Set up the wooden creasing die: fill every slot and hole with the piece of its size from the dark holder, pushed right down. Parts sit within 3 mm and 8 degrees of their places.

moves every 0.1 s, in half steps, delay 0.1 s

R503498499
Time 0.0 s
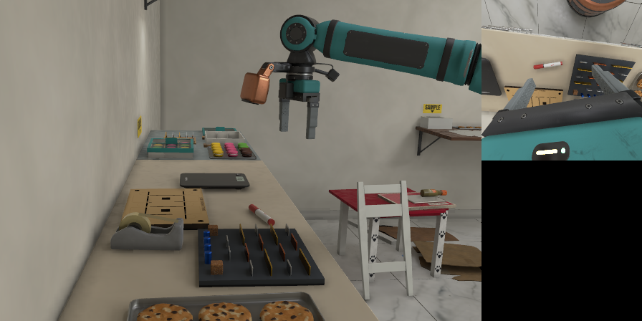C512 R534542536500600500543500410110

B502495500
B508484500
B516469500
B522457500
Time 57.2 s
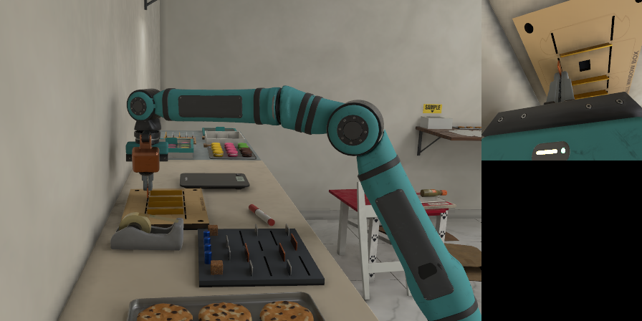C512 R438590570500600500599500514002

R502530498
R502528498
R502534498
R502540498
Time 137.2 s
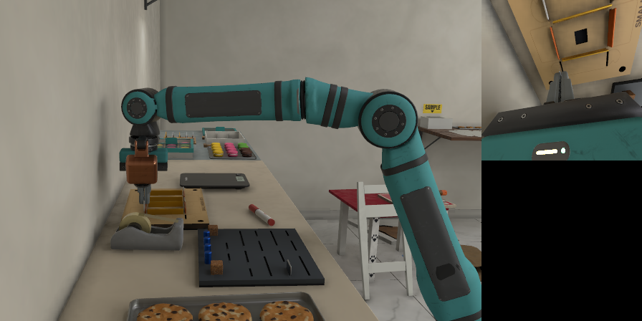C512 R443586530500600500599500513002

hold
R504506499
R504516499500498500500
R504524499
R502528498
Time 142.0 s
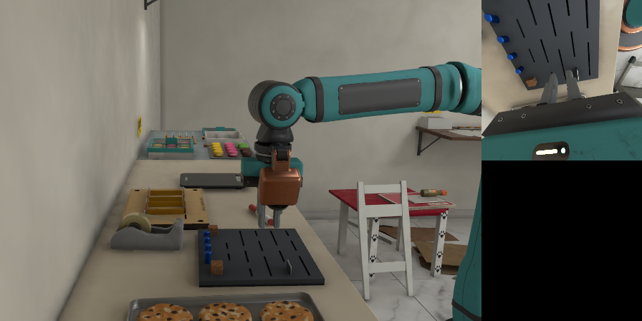C512 R517577465499600501599501510018

R535554471
R517544486
R509526495
hold
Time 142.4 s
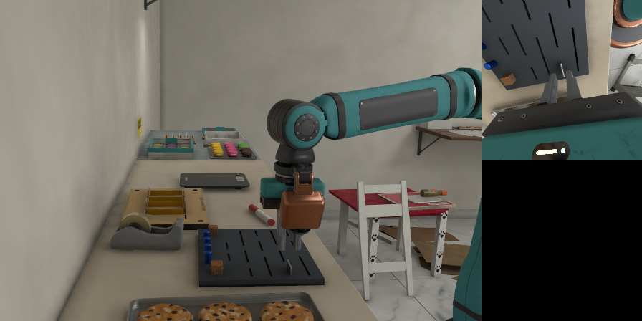C512 R525585459500600500600500509018

hold
hold
hold
R500512502
R502526502
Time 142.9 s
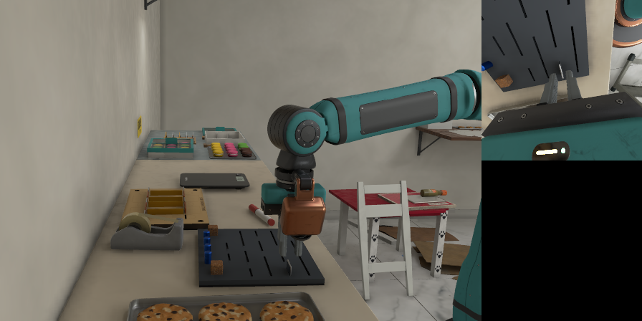C512 R525587458500600500600500509018

R502536502
R502538500
R502530500
R502520500
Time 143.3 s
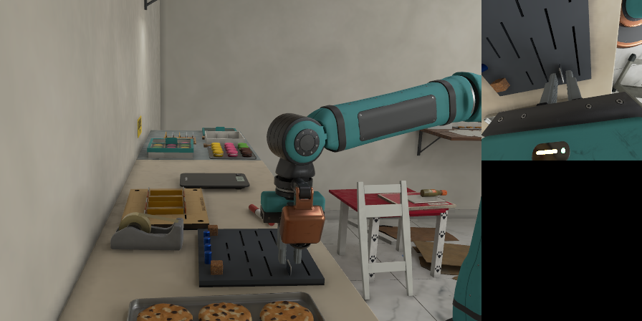C512 R525592459500600500600500509018

hold
hold
hold
R502498502500500502482
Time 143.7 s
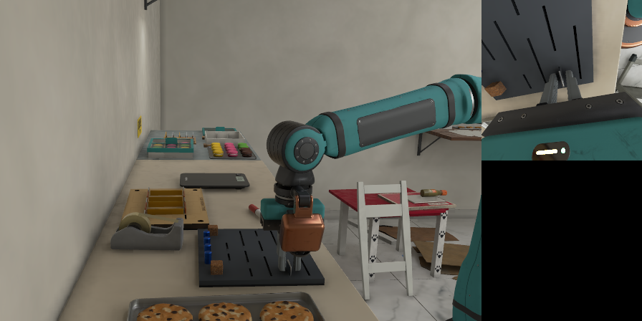C512 R525594459500600500600500509018

hold
hold
R502498500
R502496500
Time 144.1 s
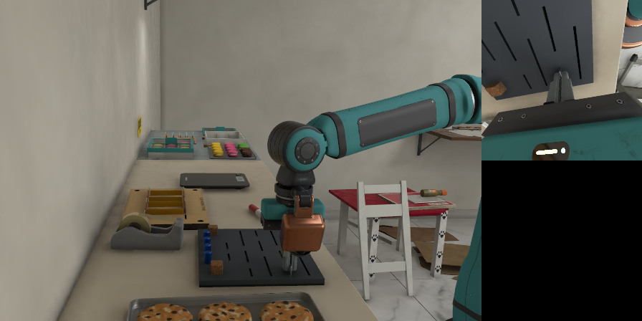C512 R525594459500600500600500509002

R502488500
R502474500
R500450504
R493428511
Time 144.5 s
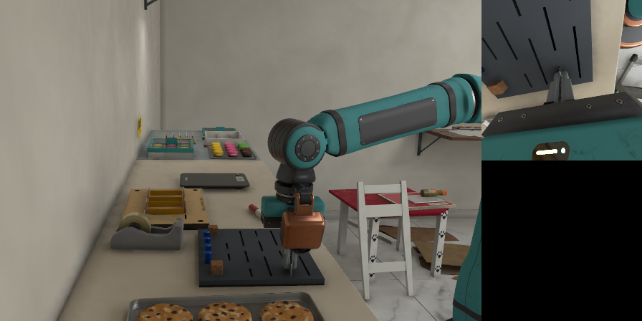C512 R525593459500600500600500509002

R472422536
R452432566
R431454592
R421474607
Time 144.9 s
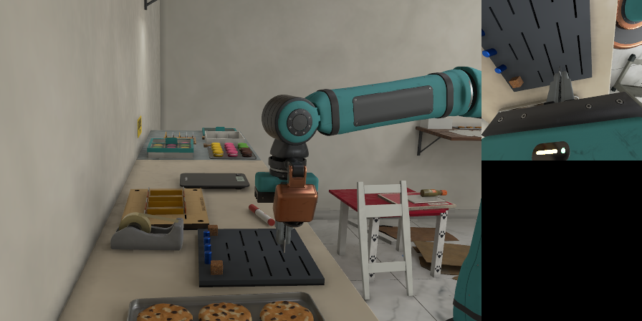C512 R520582464500600500600500510002

R417488615502498500500
R414496616
R414498618
R414498618502498500500
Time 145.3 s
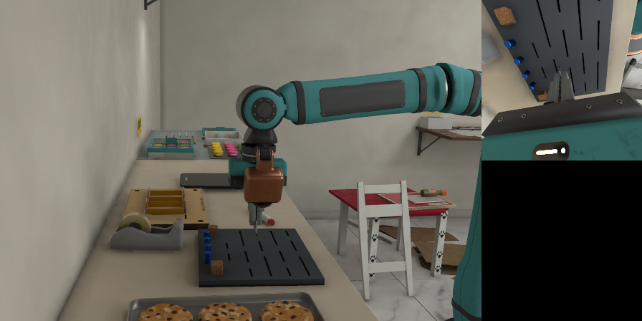C512 R507580481500600499599500510002

R413498618
R413498617502498500500
R413500619
R412498619502498500500
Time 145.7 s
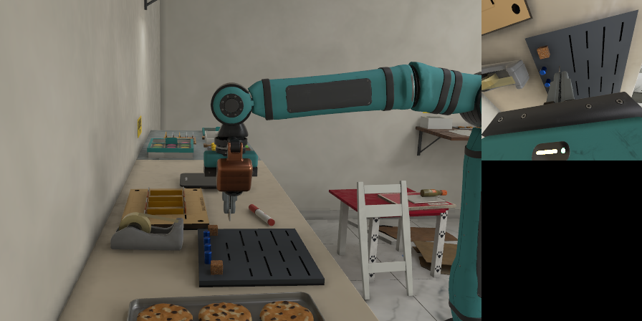C512 R494580499500600500599500511002

R412500619
R414500617502498502500
R416502613500498502500
R421504605
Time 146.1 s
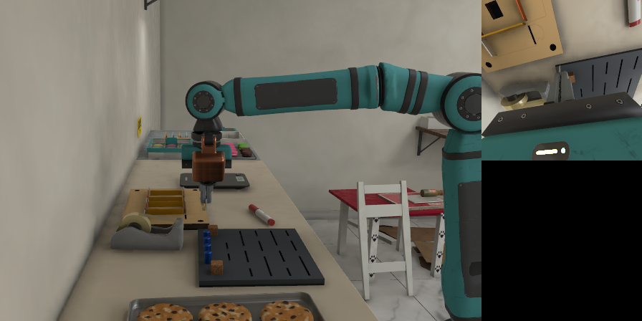C512 R480580517500600500599500512002

R433514588502498500500
R449524570502498500500
R470530545
R487526523
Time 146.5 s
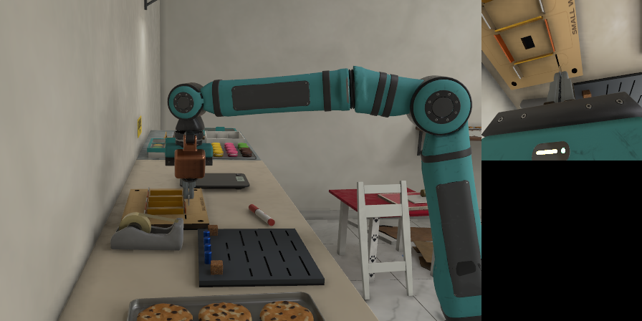C512 R469583531500600500599500513002

R497518508
hold
R502502500
hold
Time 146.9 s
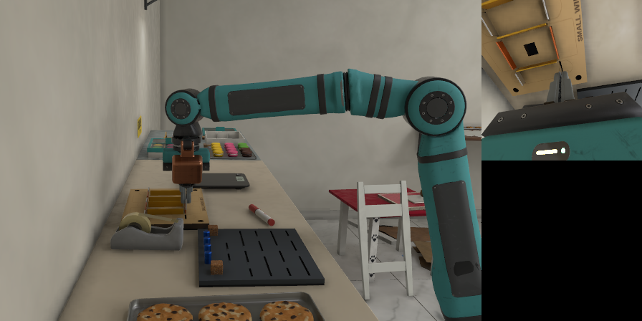C512 R468586533500600500599500513002

hold
hold
R502508498
R502518498
R502526498
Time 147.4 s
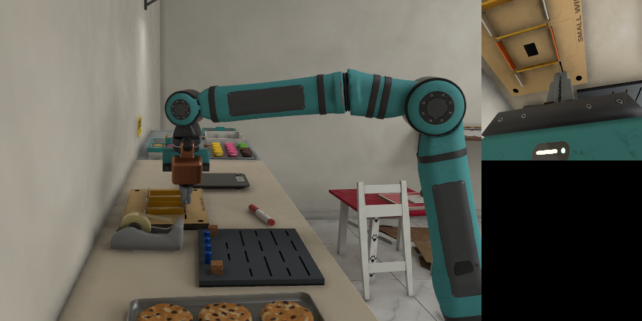C512 R468587533500600500599500513002

R502530498
R504530499
R504530499
R502530500
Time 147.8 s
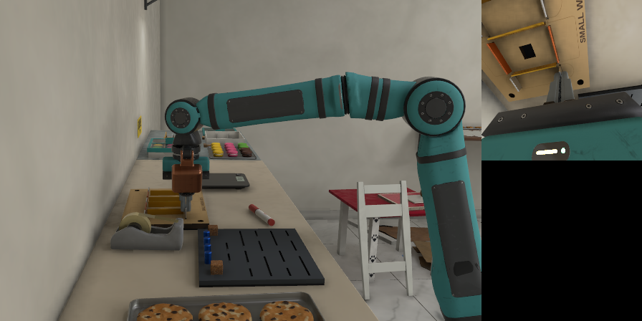C512 R468592533500600500599500513002

R502528500
R502534500
R502538498
R502534498
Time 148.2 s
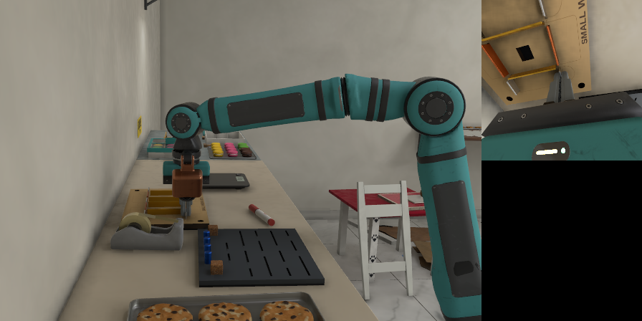C512 R468594533500600500599500513002

R502526498
R502512498
R502496498
R502494498
hold
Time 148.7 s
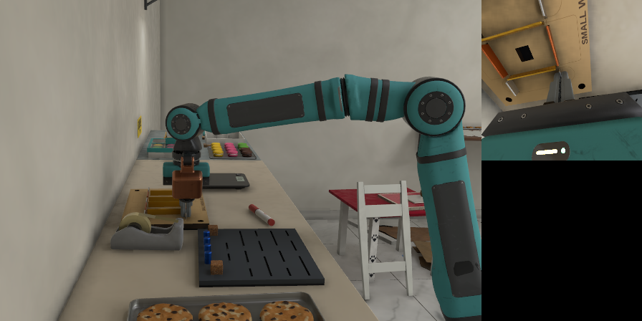C512 R468595533500600500599500513002

hold
hold
R502492498500500502516
hold
hold
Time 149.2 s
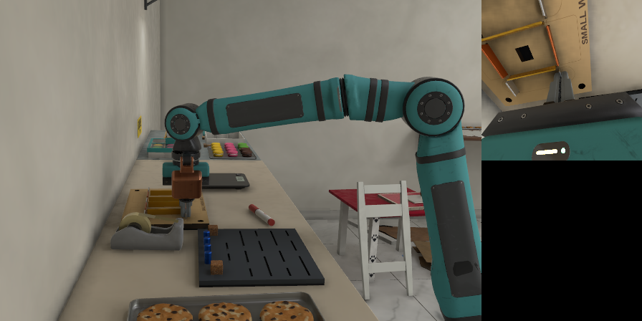C512 R468595533500600500599500513010

hold
hold
R504486501
R504472499
R510446489
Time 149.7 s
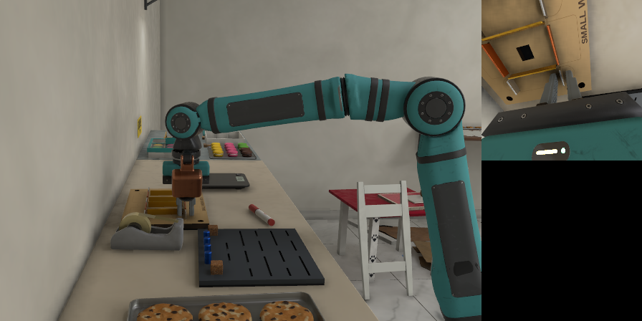C512 R468593533500600500599500513018

R520428474
R540432443500502500500
R560450411500504500518
R575474389
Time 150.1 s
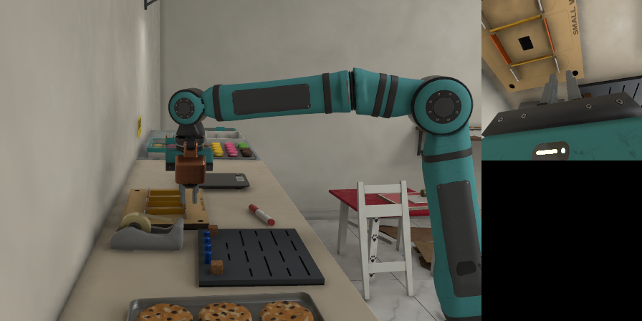C512 R471584529500600500599500513018

R581488383500506500500
R573504396
R560516414498504500500
R540524442
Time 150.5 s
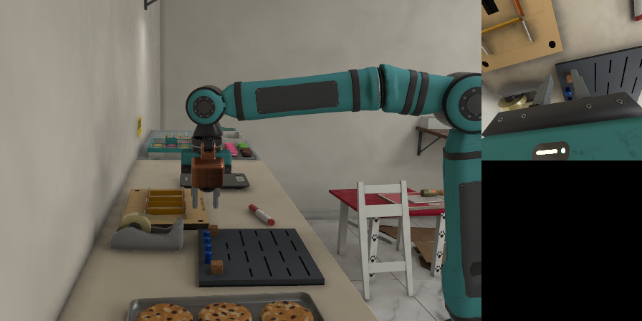C512 R483583512500600501599500510036

R523526468498502500500
hold
hold
hold
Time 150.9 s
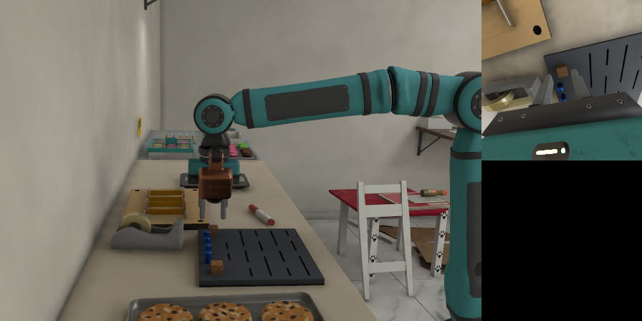C512 R486587506500600500600500509036

hold
R504514500
R504528498
R504538498
R502536498
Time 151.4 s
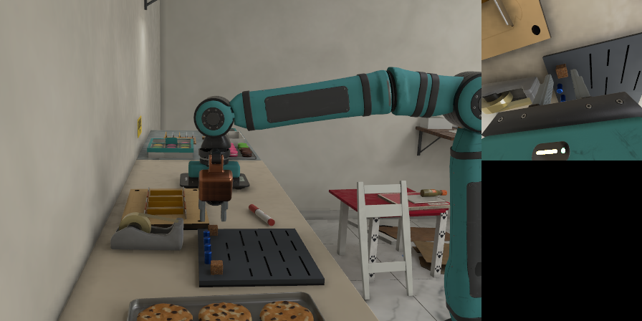C512 R486589506500600500600500509036

R502528500
R502518500
hold
hold
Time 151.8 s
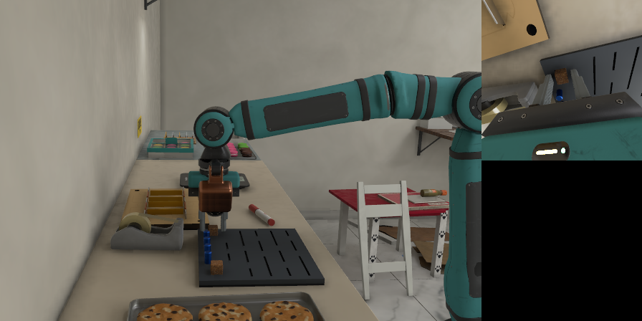C512 R486594506500600500600500509036

hold
R502498498500500500464
hold
hold
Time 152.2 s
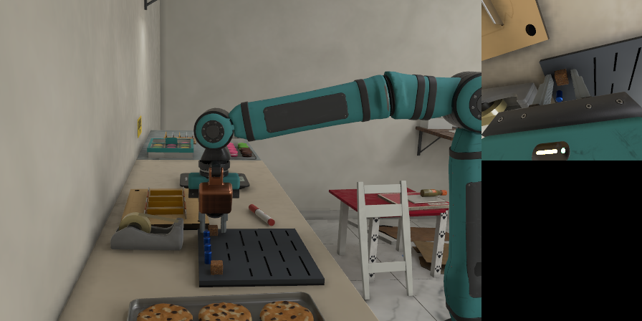C512 R486594506500600500600500509032

hold
R502492500
R504480500
R502460502
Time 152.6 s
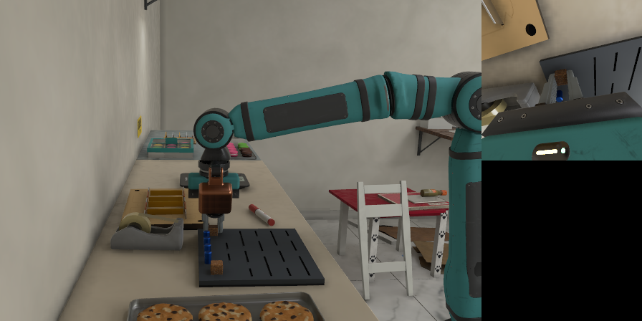C512 R486594506500600500600500509021

R499432506
R487422527
R468426559
R451446594500498500500
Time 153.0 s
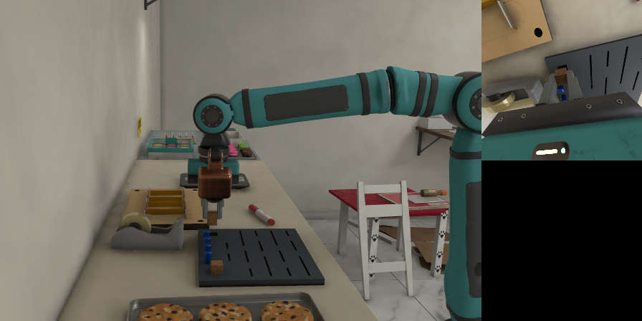C512 R485585508500600500600500509021

R437468617
R432484628
R431494632502498500500
R430496632
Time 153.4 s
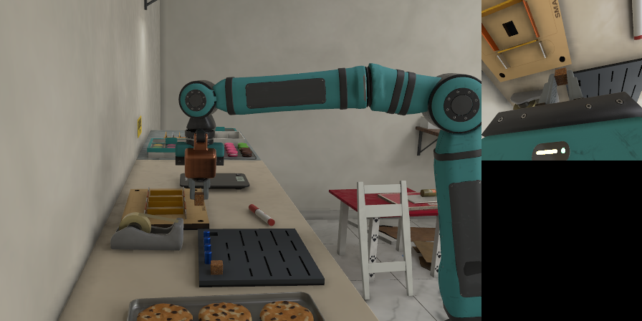C512 R476580525500600499599500510021

R432496632502496500500
R430496631
R429498631
R430500631502498502500
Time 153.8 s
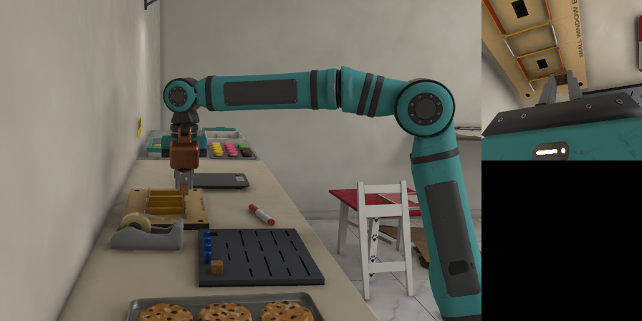C512 R464580546500600499599500512021

R432502627502498502500
R440508616
R450518595502498500500
R465526568
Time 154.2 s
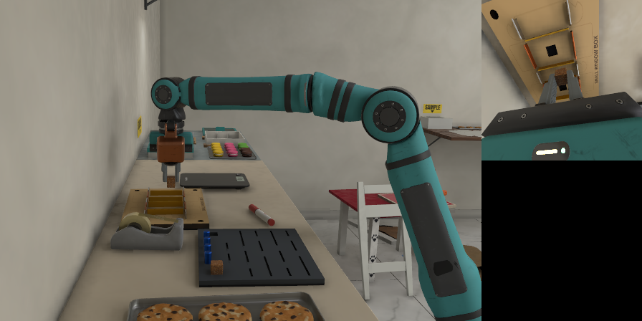C512 R454581565500600499599500513021

R481528540
R493524519
hold
hold
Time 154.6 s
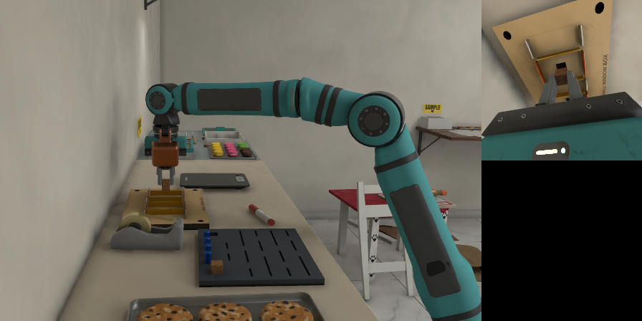C512 R450585572500600500599500513021

R502500498
hold
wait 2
R502508498
R502518498500498500500
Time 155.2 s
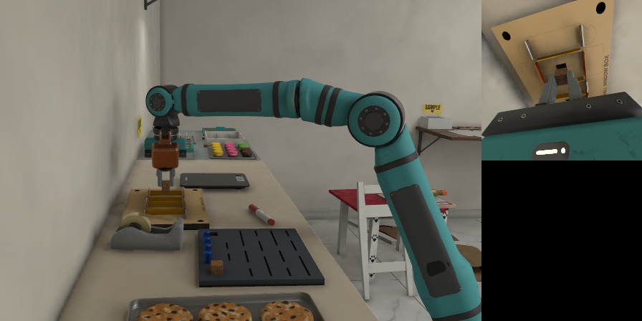C512 R450586572500600500599500513021

R502526498
R502530498
R502530498
R504530501
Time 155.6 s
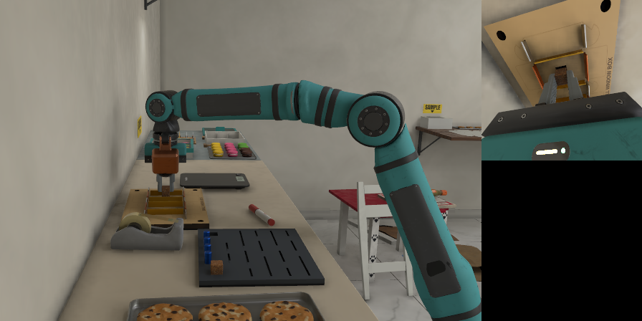C512 R450590572500600500599500514021

R504530501
R502532498
R502532498
R502534498
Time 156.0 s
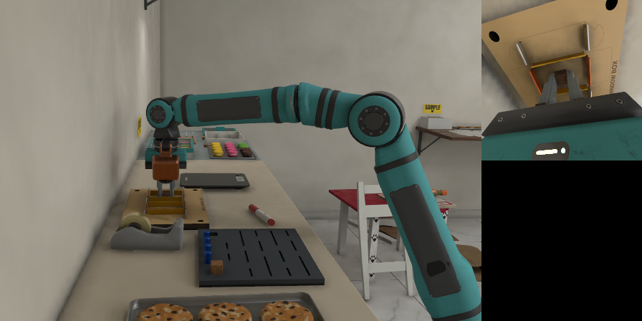C512 R450594572500600500599500514021

hold
R502528498
R502512498
R502496498
R502494498
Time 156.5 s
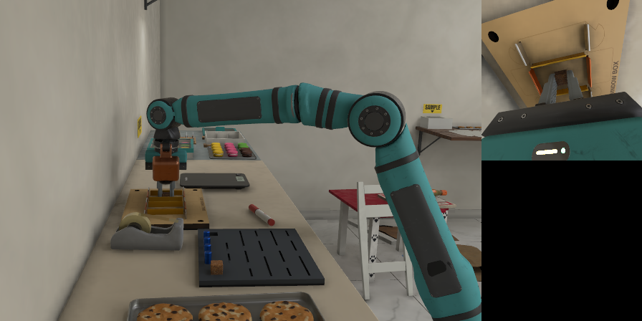C512 R450595572499600500599501514021

R502492498
hold
hold
hold
R502492498500500502510
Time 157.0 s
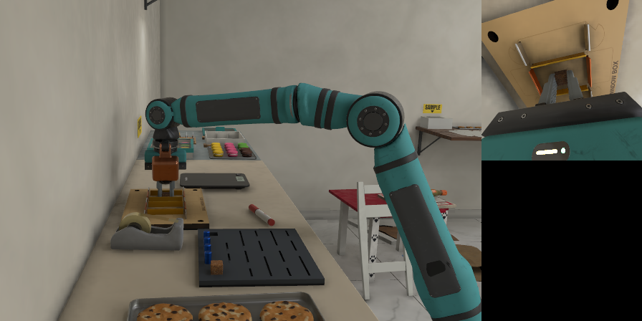C512 R450595572501600500599499514021

R502492498500500502508
hold
hold
R504492499
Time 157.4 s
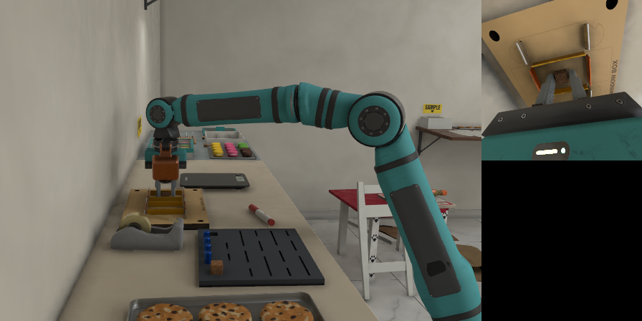C512 R450594572500600500599500514029

R504480499
R505456497
R505426493
R512408471
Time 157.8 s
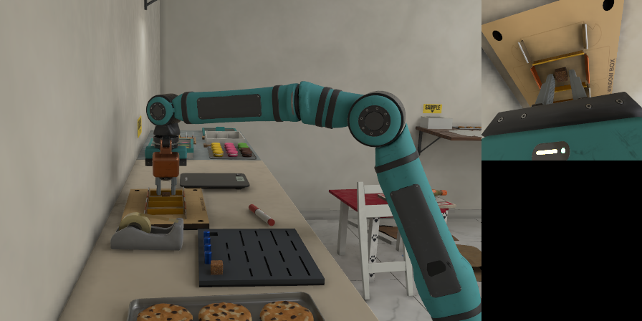C512 R450591572500600500599500514029

R523406439
R536424404500502500507
R546450377
R552474360
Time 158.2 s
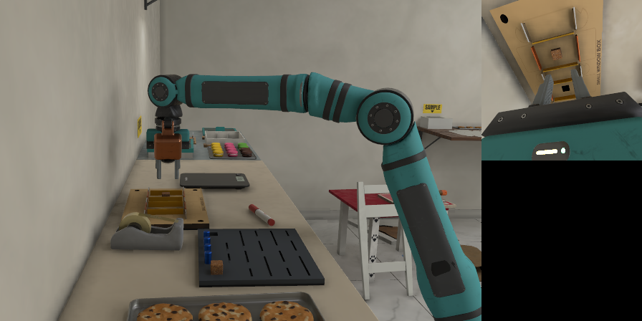C512 R453578562500600500599500514036

R554490354
R556494352498502500500
R556496352
R556498352
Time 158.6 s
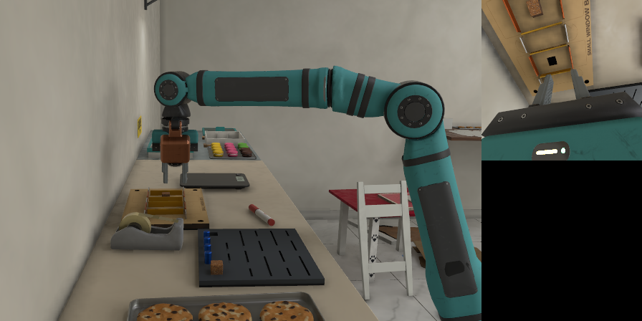C512 R461576540500600500599500513036

R555498350500502500500
R555498350
R554496352
R556496352
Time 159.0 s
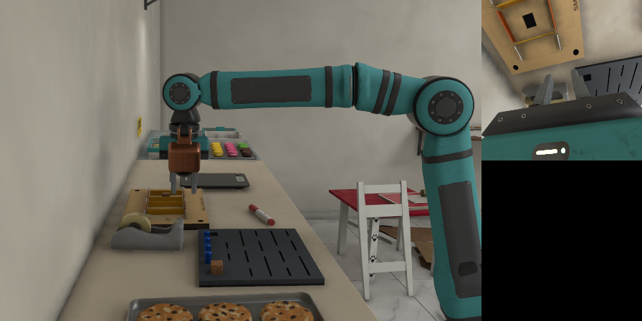C512 R469576517500600501599500512036

R556496351498502500500
R556498351
R555498351
R555500351
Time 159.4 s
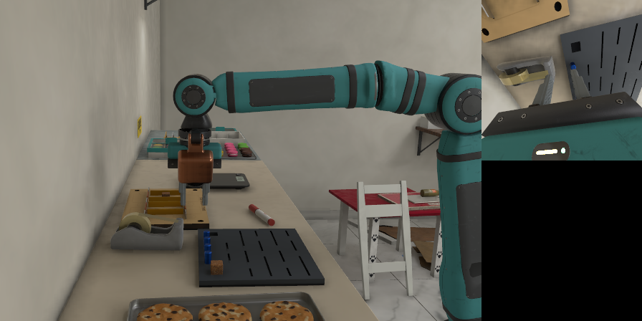C512 R477576495500600501599500511036

R554498351498502500500
R554502353
R553512357
R547528374
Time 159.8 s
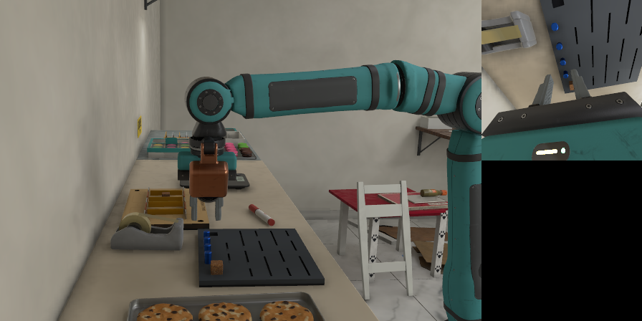C512 R485577472500600501600500510036

R536546405
R522554438
R511550469
R507536487
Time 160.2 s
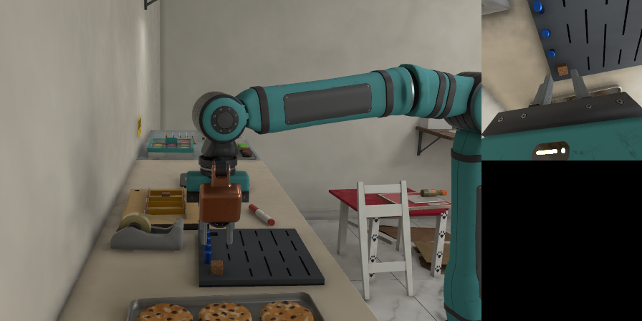C512 R491583457500600501600500510036

R504520496
hold
hold
hold
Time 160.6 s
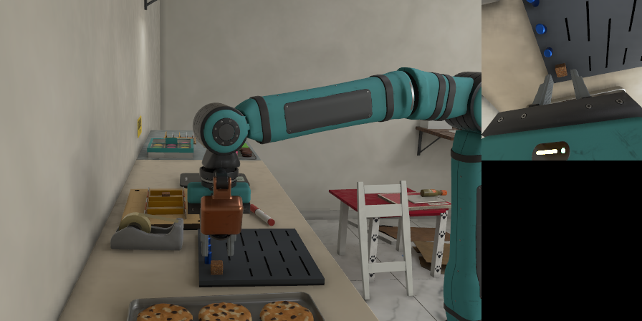C512 R491587456500600500600500510036

hold
R500512500500502502500
R500526500
R502536500
R502538500500500500500
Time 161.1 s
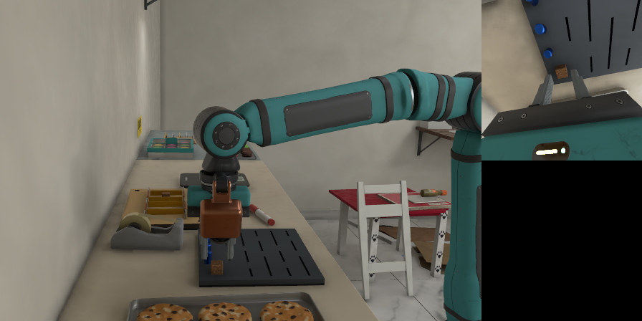C512 R491589456500600500600500509036

R502528502
R502518500
hold
hold
